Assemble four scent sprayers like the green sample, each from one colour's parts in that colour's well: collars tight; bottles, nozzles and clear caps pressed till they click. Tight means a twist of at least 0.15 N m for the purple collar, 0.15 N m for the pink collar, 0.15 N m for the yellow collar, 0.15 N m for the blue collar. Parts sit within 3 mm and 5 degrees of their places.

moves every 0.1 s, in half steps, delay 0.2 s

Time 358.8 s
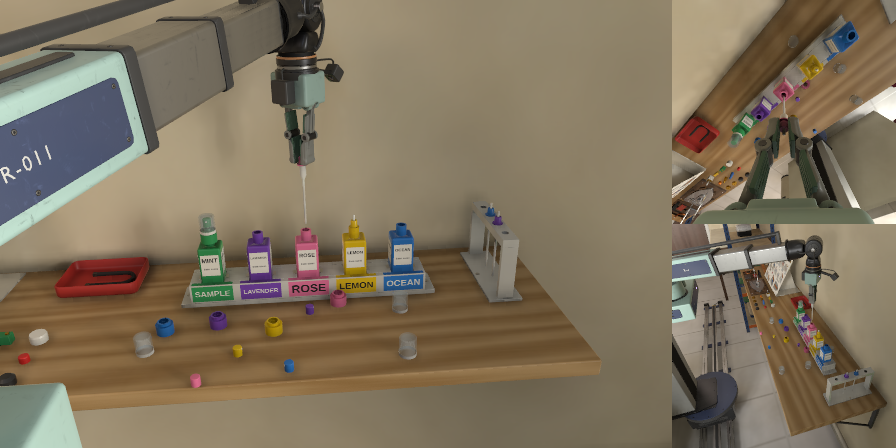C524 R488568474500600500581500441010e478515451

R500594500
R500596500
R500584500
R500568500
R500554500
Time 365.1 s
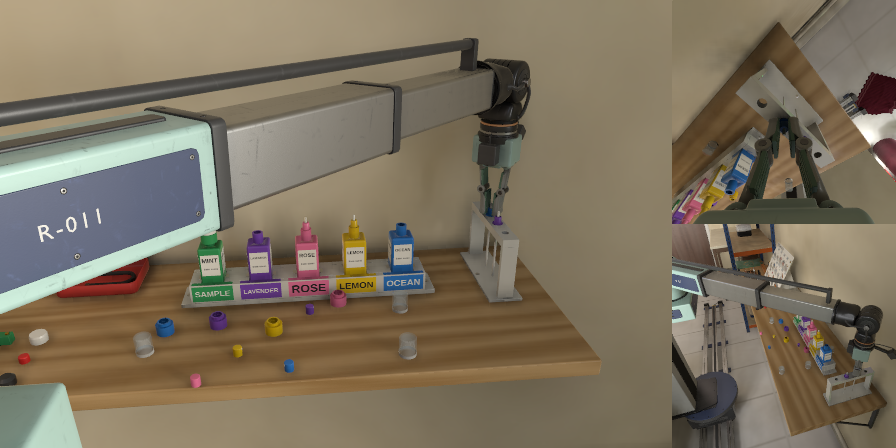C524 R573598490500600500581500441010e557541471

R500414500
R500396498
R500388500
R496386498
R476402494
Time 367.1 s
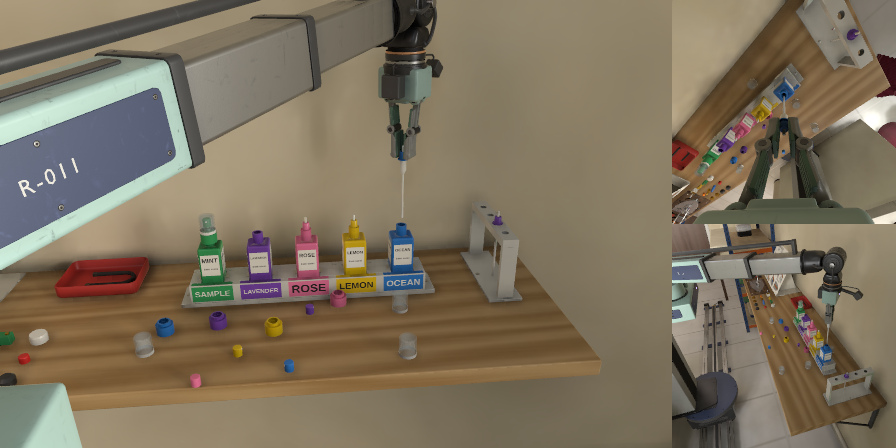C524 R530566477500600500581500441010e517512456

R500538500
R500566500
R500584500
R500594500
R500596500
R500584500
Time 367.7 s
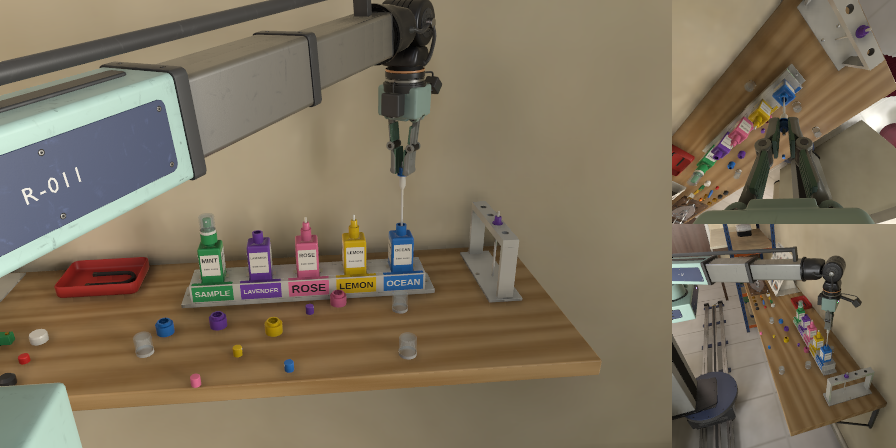C524 R530577477500600500581500441010e517524456

R500568500
R498554500
R500544500
R500532500
R500518500
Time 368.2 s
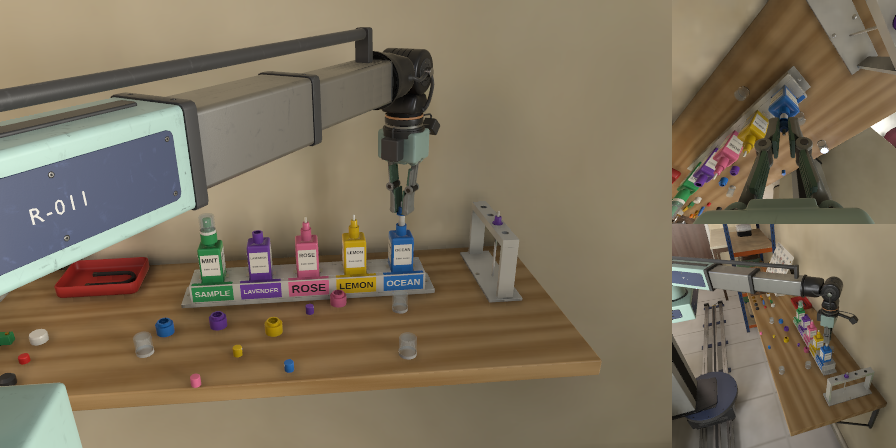C524 R530593477500600500581500441010e517537456

hold
hold
R500502500500500500513
hold
hold
hold
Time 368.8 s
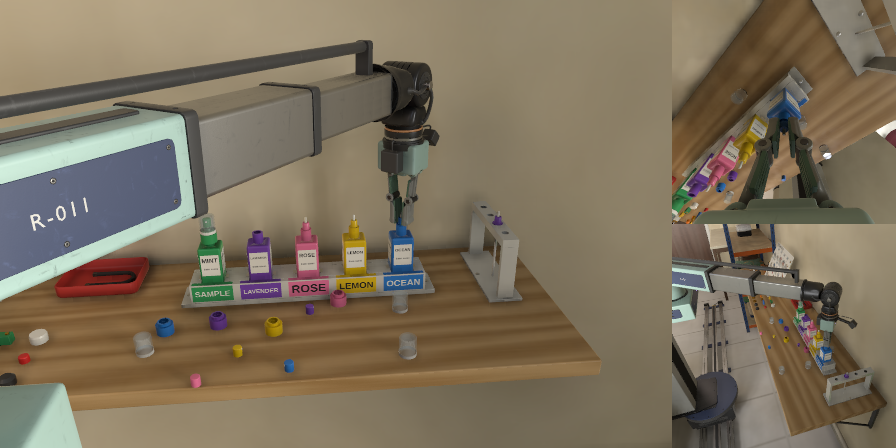C524 R530596477500600500581500441010e517539456

hold
hold
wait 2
R500470500
R502438500
R510406500
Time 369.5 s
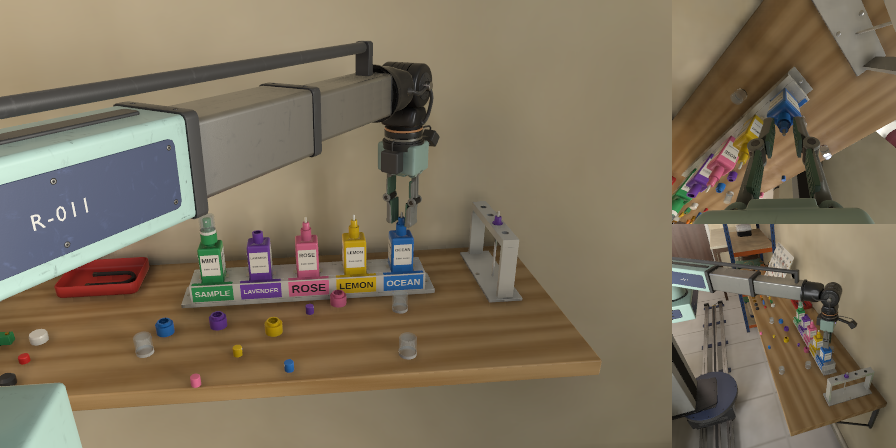C524 R530596477500600500581500441023e517538456

R524402500
R560438503
R598484506500500500503
R626520508
R634532511500500500504
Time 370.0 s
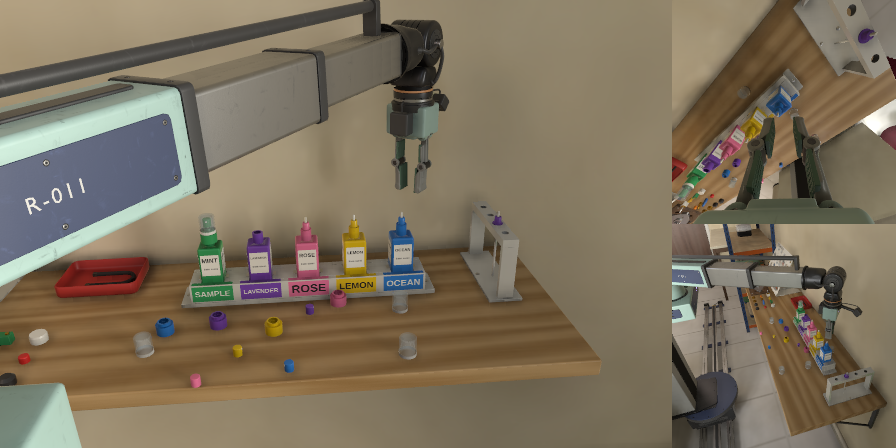C524 R538581477500600500581500441023e524525457

R636534509
R632534507
R612530506
R586524504
R554512503
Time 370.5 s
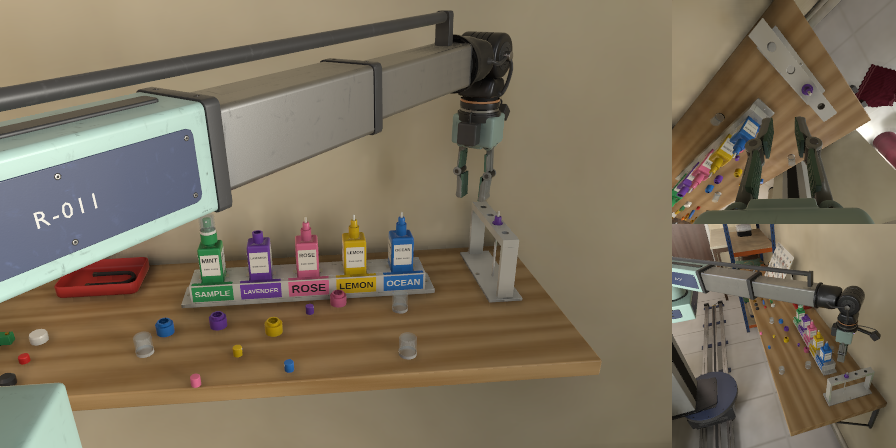C524 R567588479500600500581500441027e550531460

R530506501
R514502502
hold
hold
hold
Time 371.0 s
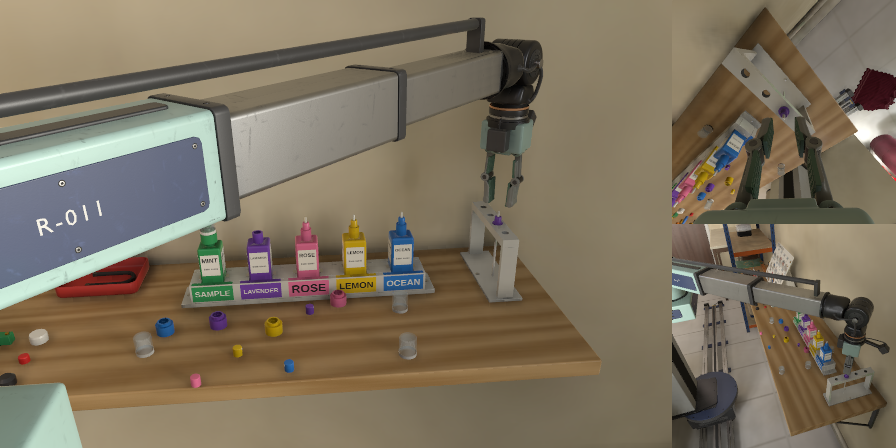C524 R574589480500600500581500441027e557533461

hold
R498518500
R500536500
R500550500
R500548500
R500534500
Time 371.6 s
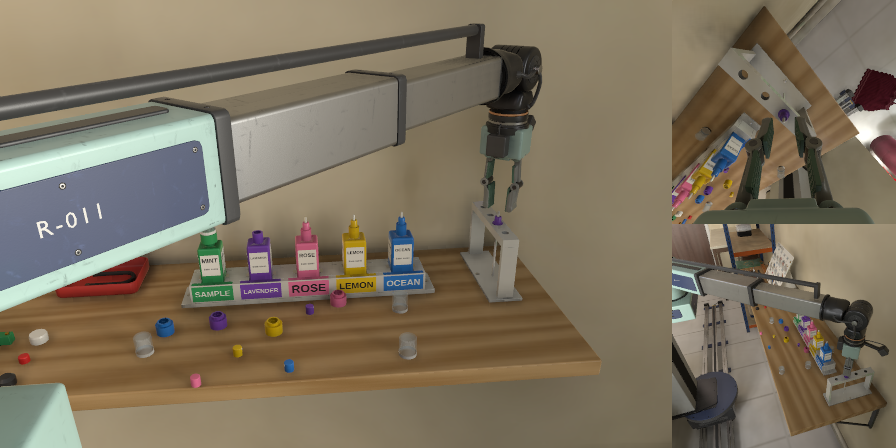C524 R574593480500600500581500441027e557535461

R500518500
hold
hold
R500500500500500500472
hold
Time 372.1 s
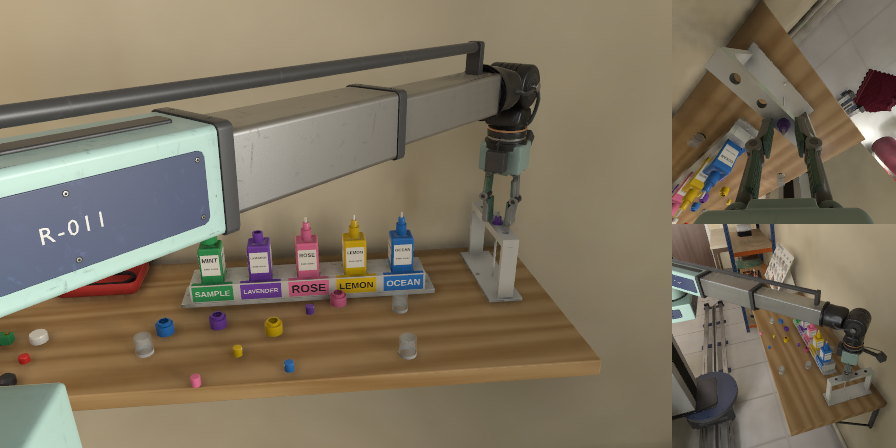C524 R574598480500600500581500441027e557541461

hold
hold
hold
hold
hold
hold
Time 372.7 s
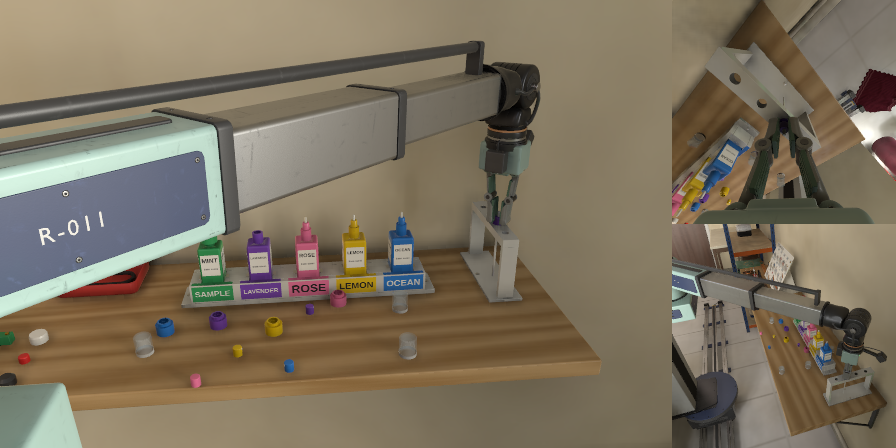C524 R574598480500600500581500441010e557541461

R500470500
R500440500
R500404500
R498386500
R500378500
R494376500
R466390497
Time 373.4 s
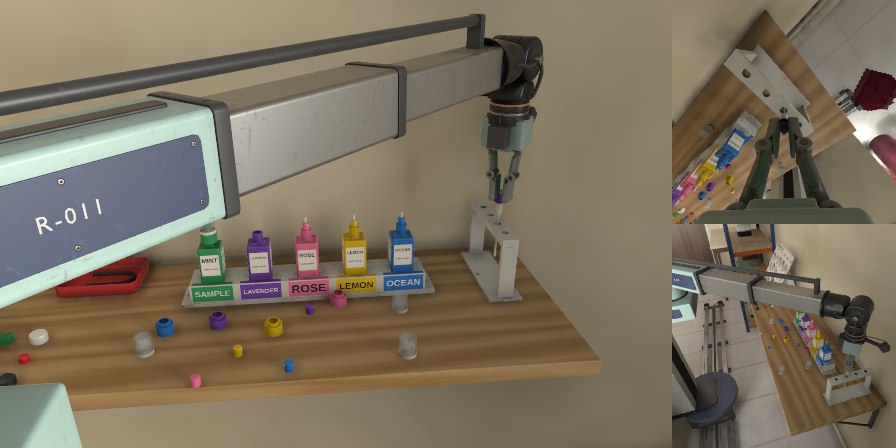C524 R574585480500600500581500441010e557529461

R432410495
R396434492
R378450492
R370468491
R366478491
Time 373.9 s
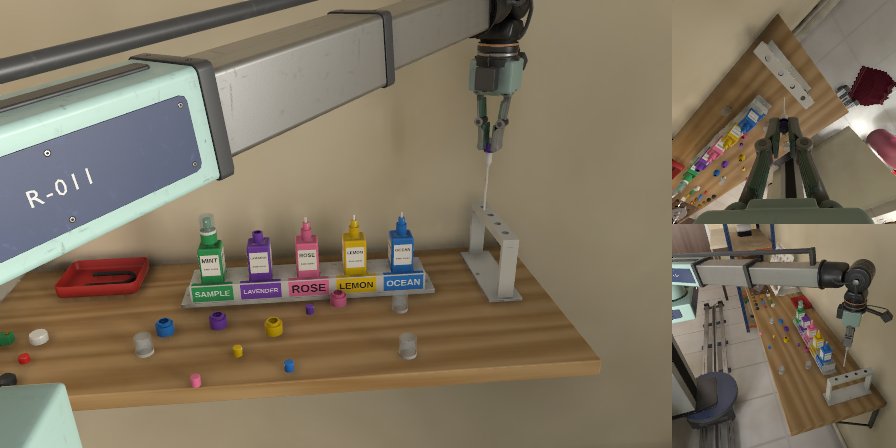C524 R562562479500600500581500441010e543508459

R364486491
R364490489
R362494491
R364498491
R364500491
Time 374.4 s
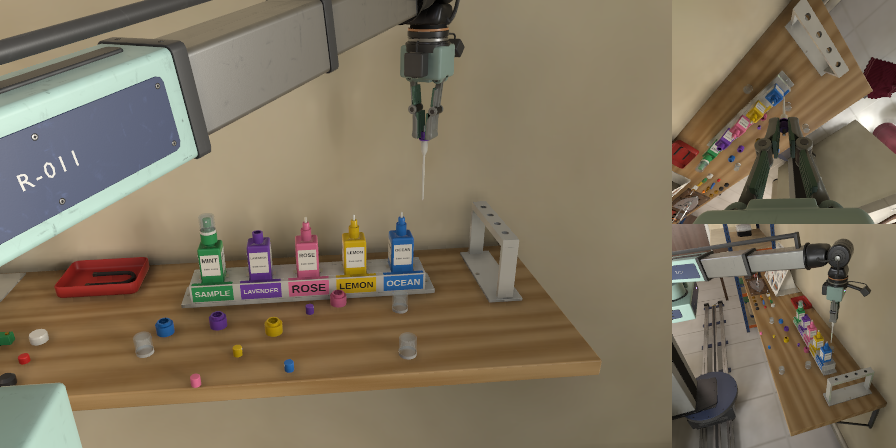C524 R533558477501600500581500441010e517505456

R364502491
R362504491
R362506491
R364510491
R364516489
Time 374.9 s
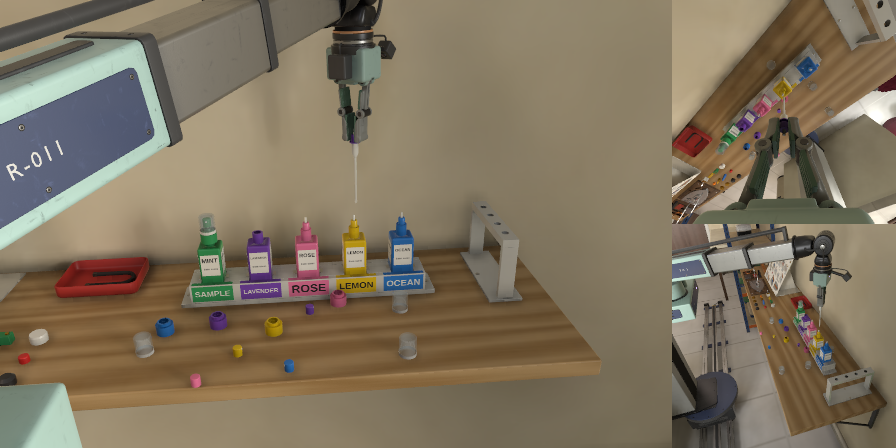C524 R504558475501600500581500441010e490506453

R366526489
R372534491
R394536494
R418530494
R448520497
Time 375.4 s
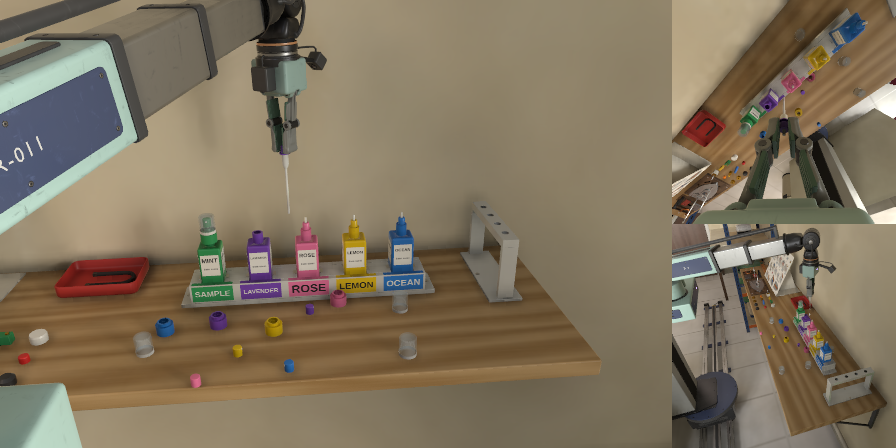C524 R476563473501600500581500441010e466511449

R472512497
R488506500
R496502500
hold
hold
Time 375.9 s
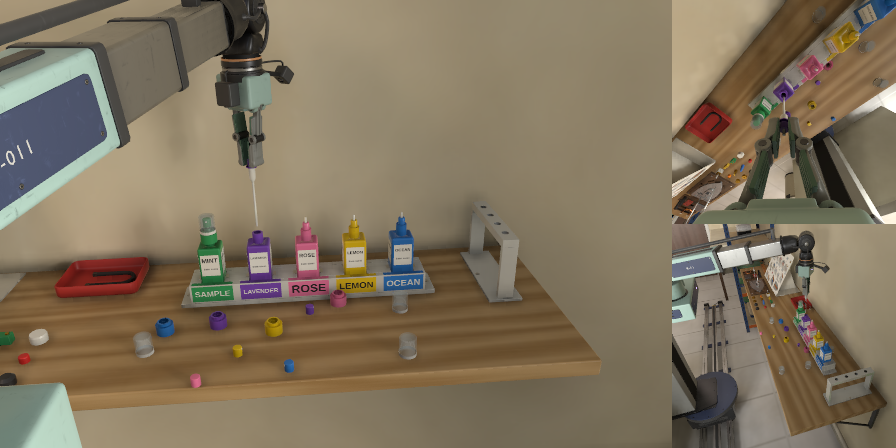C524 R466567473500600500581500441010e460513449

hold
R502518500
R502538500
R502566500
R500584500
R500594500
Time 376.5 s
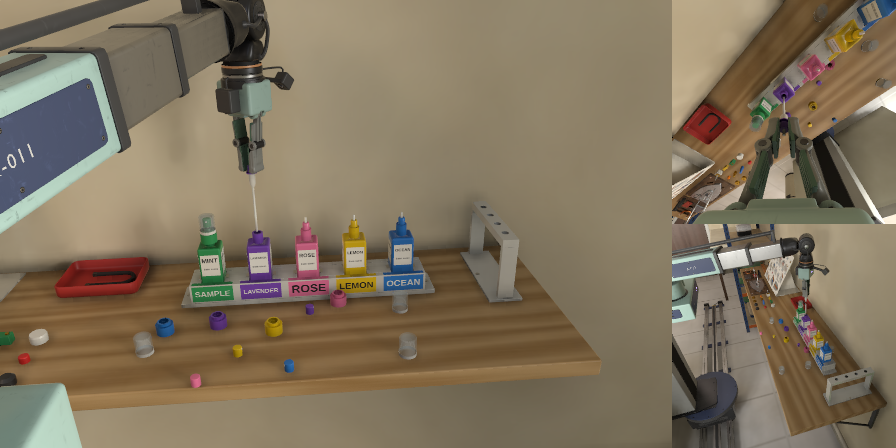C524 R466570473500600500581500441010e460515449

R500594500
R500582500
R500568500
R500556500
R500544500
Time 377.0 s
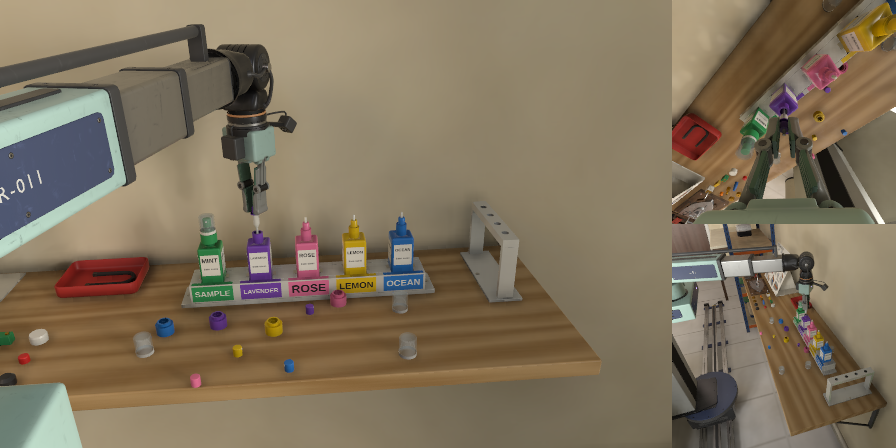C524 R467590473500600500581500441010e460534449

R500530500
R500516500
hold
hold
hold
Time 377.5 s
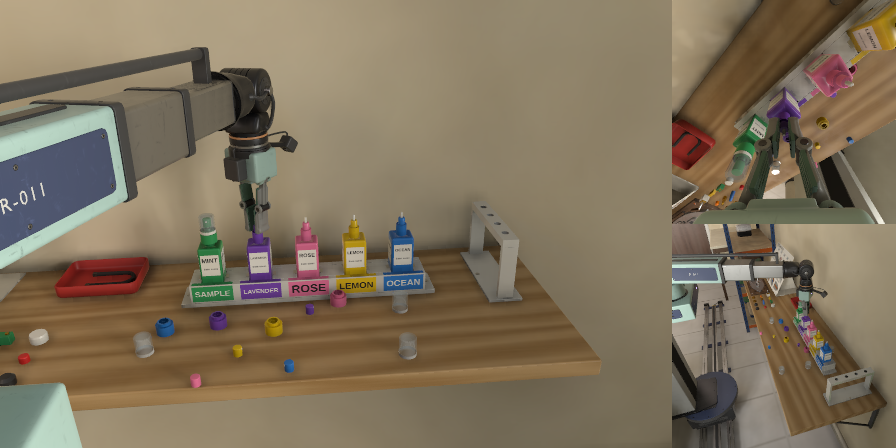C524 R467596473500600500581500441010e460539449

R500502500500500500513
hold
hold
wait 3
R500474500
R500446498500498500503
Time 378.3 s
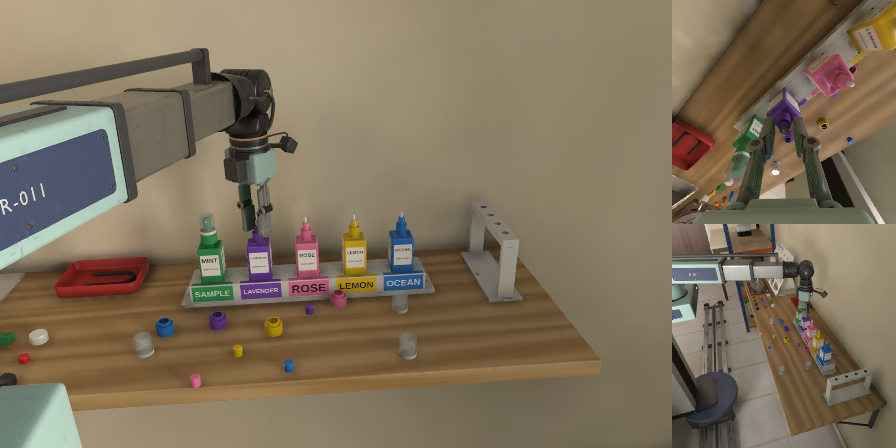C524 R467597473500600500581500441023e460539448

R502420486500484500500
R509414468500464500509
R515432442500434500500
R522458418498408500506
R524490404498390500500
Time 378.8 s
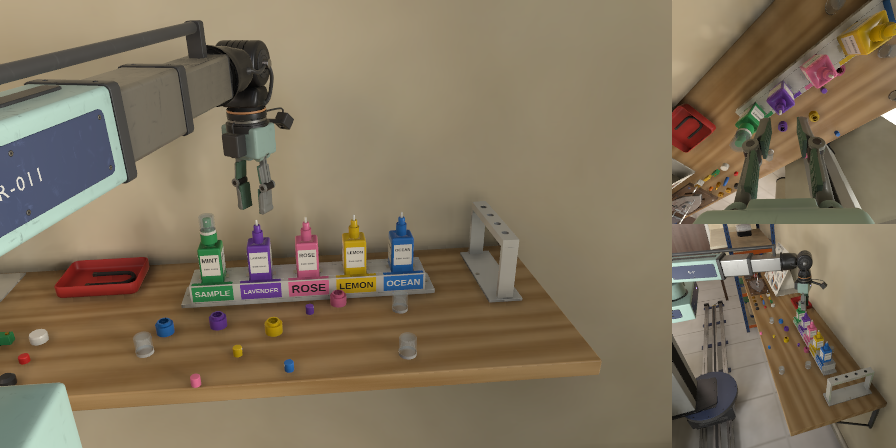C524 R468583468500600500590500456032e461527444

R526516402498386500503
R522552416500400500500
R517582432500418500500
R513606450500440500500
R509616464500456500500
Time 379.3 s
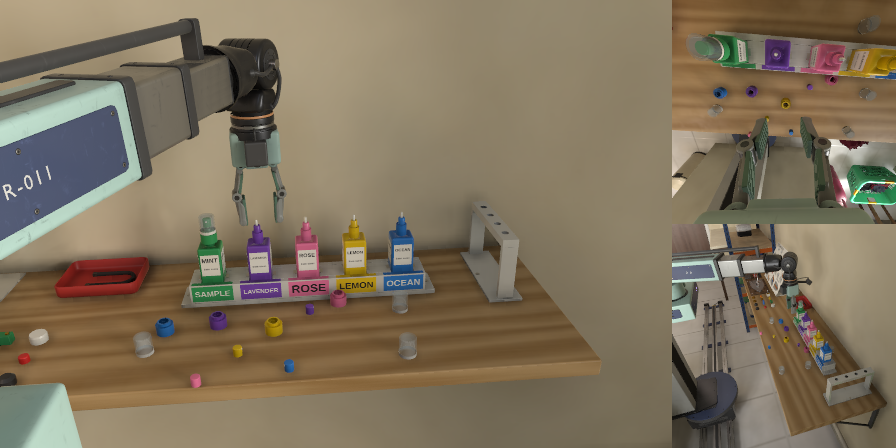C524 R472585451500600500597500524042e463528429

R507620474500470500500
R504618480500476500503
R504600484500482500500
R502576488500486498500
R502548492500492498500
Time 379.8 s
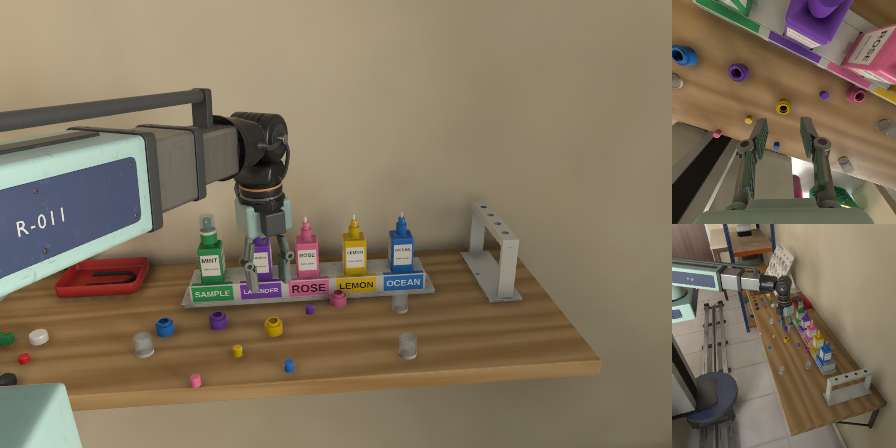C524 R474612444500600500585500552043e465552421

R500526496500494500500
R500510498500498500500
hold
hold
hold
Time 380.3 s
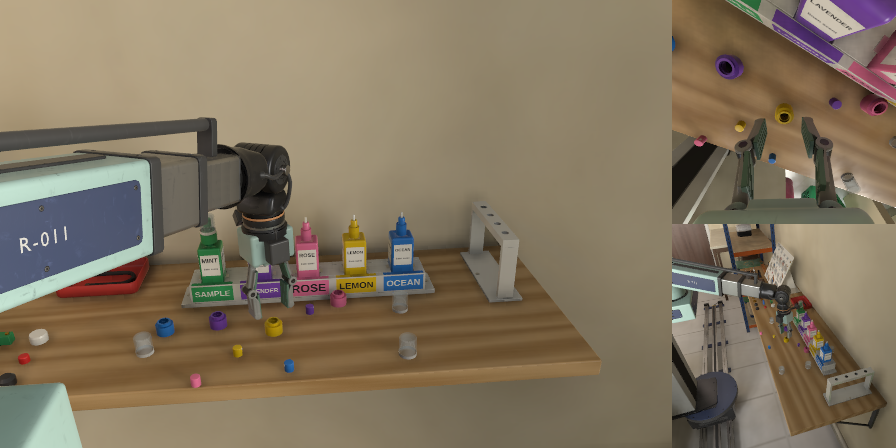C524 R474619442500600500583500555045e465557420

hold
R500518500
R500534500
R502546500
R502544500
R500530500
R500518500
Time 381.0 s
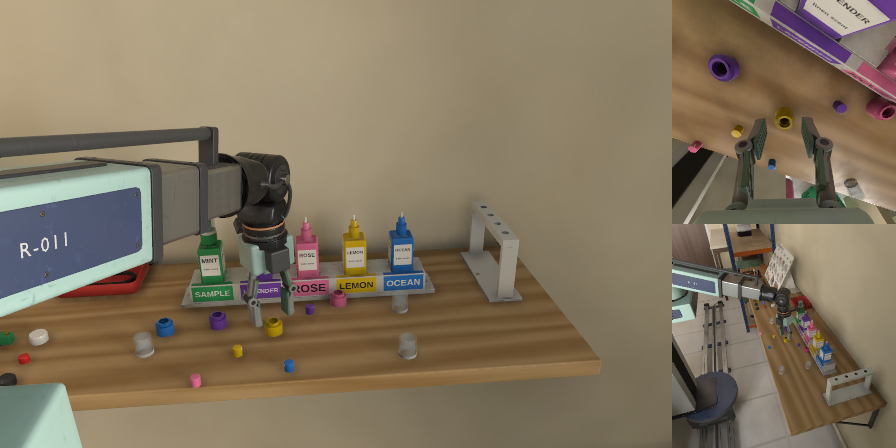C524 R474623442500600500583500555045e465561420

hold
hold
R500500500500500500460
R500500500500500500460
R500500500500500500460
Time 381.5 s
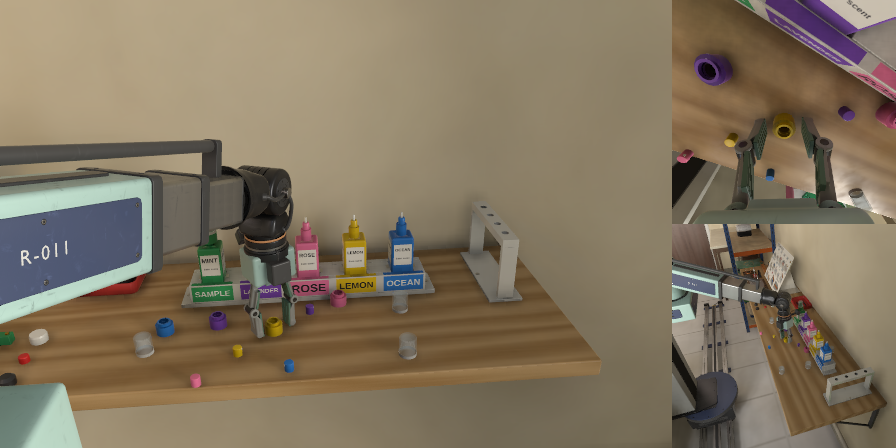C524 R474627442500600500583500555045e465564420

R500500500500500500470
hold
hold
R500472500
R500444502500498500500
R506408506500490500500
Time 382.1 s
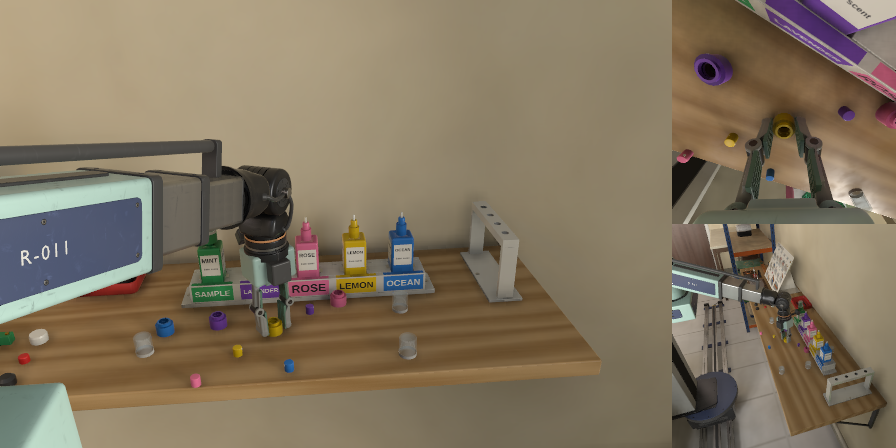C524 R474627442500600500583500555027e465564420

R512392510500482500500
R518380516500474500500
R522378520500466500500
R527378527500456500500
R535382535500446500500
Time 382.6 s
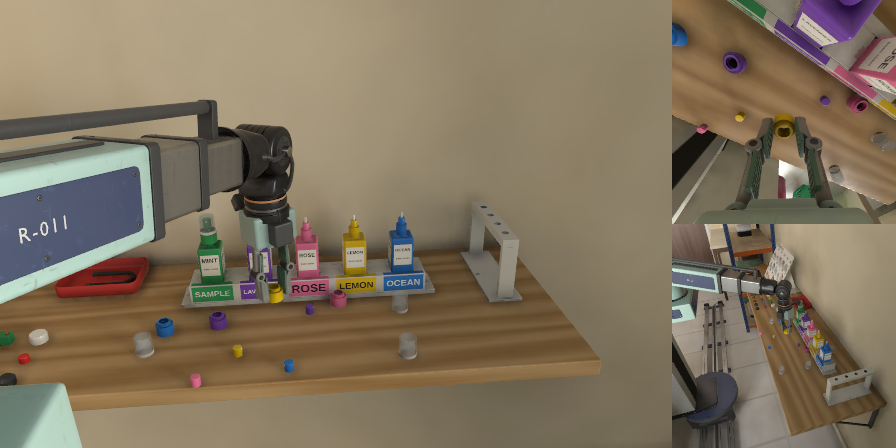C524 R476607444500600500577500564027e467545422

R549396547500428500500
R561414557500408500500
R573444569498390500500
R579468576498380500500
R582490578500376500500
